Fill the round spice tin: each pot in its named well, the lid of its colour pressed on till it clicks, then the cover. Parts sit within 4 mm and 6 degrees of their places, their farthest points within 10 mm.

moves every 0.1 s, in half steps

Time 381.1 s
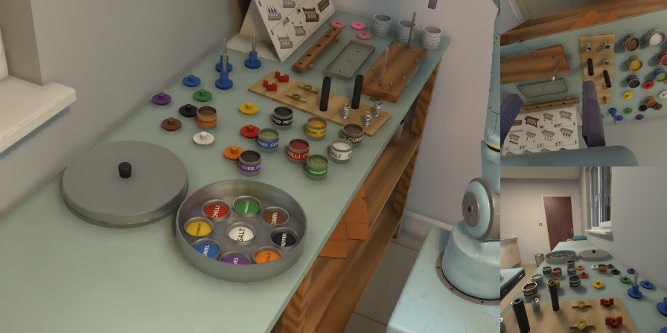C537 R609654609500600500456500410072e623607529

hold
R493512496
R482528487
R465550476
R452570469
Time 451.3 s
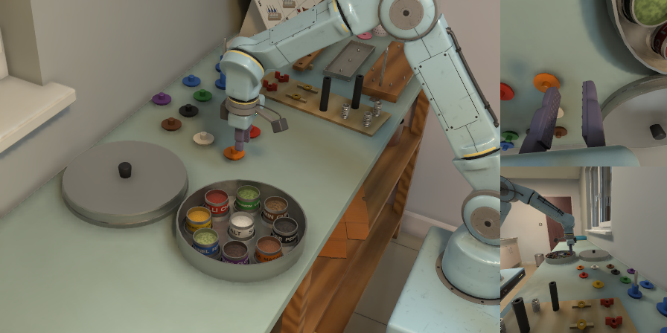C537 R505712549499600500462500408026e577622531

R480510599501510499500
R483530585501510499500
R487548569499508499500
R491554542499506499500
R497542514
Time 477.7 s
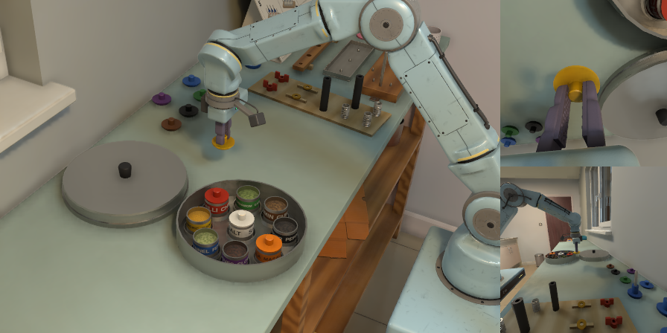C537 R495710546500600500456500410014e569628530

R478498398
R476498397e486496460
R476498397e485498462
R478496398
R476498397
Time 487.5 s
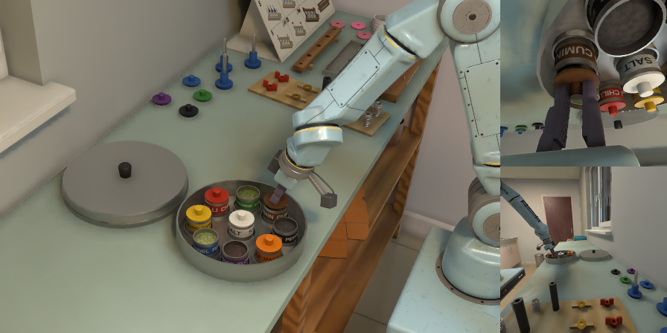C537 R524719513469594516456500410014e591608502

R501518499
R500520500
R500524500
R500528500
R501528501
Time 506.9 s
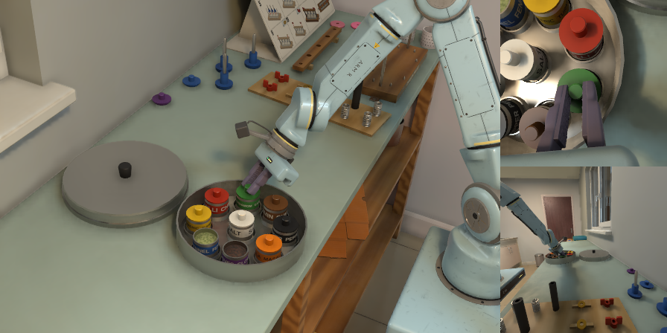C537 R509720523442576470455501589015e595622547

hold
hold
R500498500
R499478501
R496456507
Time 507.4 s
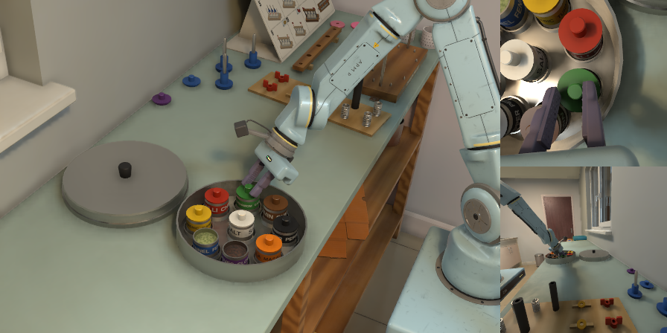C537 R509718524443577471455501589026e594620543

R484444532500510503500
R470448564499522504500
R459468586499526504500
R452490596500526503500
R449504602499526504500
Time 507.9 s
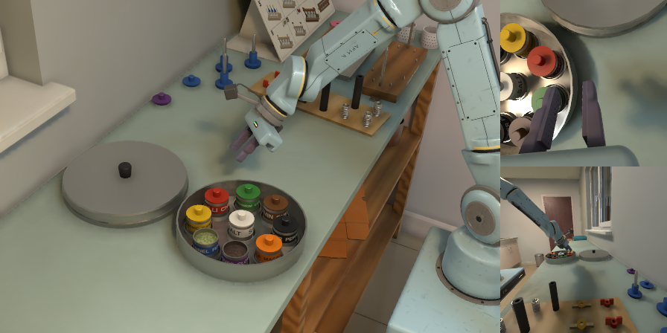C537 R500708541437575481471500596026e593617536

R450504600500528506500
R450504603501528504500
R449504602500528503500
R449506602500528506500
R450504603500528506500
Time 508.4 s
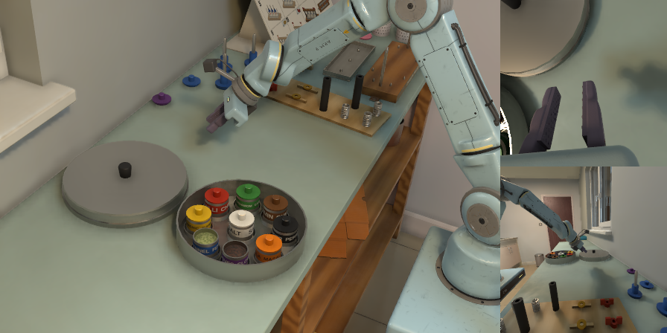C537 R487709568431572497497500600026e582625542

R450504603501528504500
R449504599501526504500
R449506602501528504500
R451504602501528504500
R450504603503528506500
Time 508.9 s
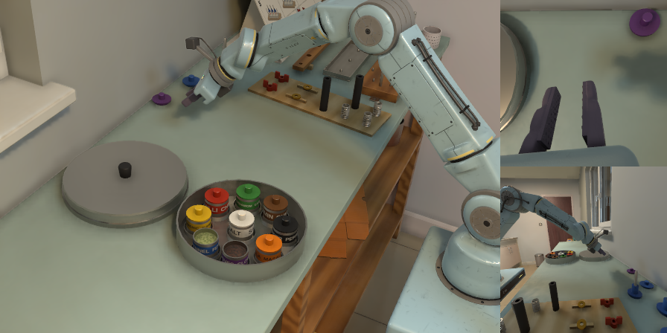C537 R473710596430570516522500598026e567638544

R449504602503528506500
R453504595503526506500
R454504588501524504500
R461518580503522503500
R464538569503522503500
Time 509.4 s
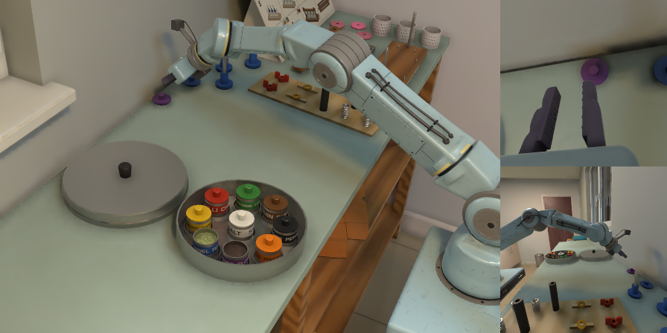C537 R461712621433567532544500590026e552662548

R472548554501518504500
R483550531503510503500
R494540514
R500520503
hold
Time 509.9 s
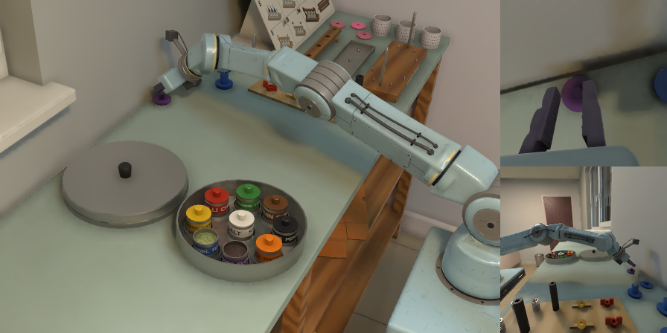C537 R457722628435566539551500586026e548678552

hold
hold
R499520499
R497536497
R497538497
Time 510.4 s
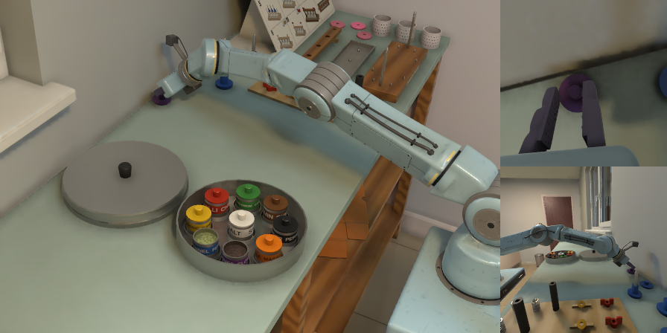C537 R456726628435566539551500586026e547679552

R496522496500500500474
hold
R499504496
hold
hold
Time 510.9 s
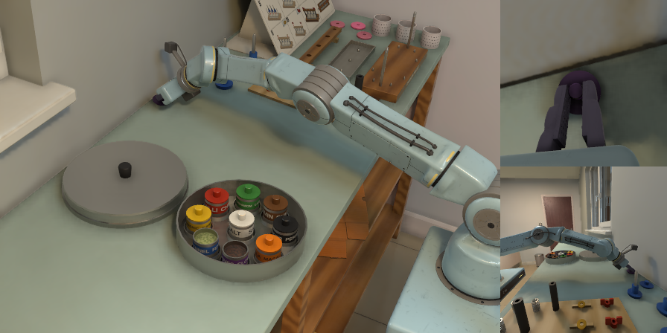C537 R456729627435566539551500586014e547680552

hold
R500478500
R501452499500498500500
R504422484499490501500
R510416468499480501500
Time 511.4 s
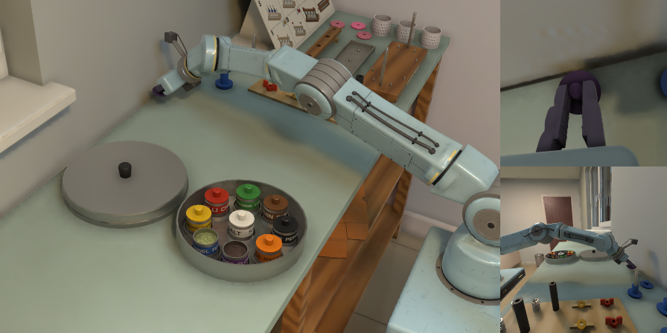C537 R456720626434566537549500587014e548674551

R517436449500476500500
R523468429499478499500e540402483
R524490417499478499500
R530494405500474500500
R533498397500472500500
